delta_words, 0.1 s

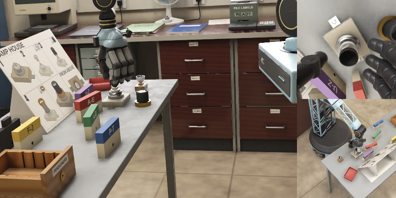R -161 435 1727, 0 100 0, 65 0 -76, 65, tips 0 -45 176, 30 42 178, 0 43 178, -30 43 178. Camera 1337, -2 29 96, 100 8 0

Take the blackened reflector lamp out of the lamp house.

R left 1 down 8 tipaway 0 close 20t500512500i500488500m500489500r500488500
